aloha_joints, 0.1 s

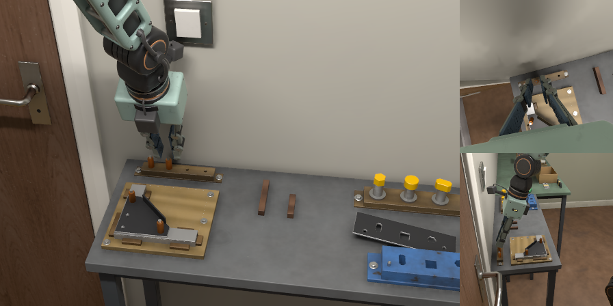R joints -16 44 7 104 10 12 -30, 560 246 69, 27 23 -93, 65 -76 0, 21. Torso joints 348. Camera 38 -542 829, 49 59 -64, 76 -65 -2
[-0.279, 0.775, 0.127, 1.820, 0.175, 0.207, -0.517, 0.15, 0.348]

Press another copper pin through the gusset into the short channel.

[-0.276, 0.807, 0.133, 1.817, 0.173, 0.177, -0.521, 0.15, 0.348]
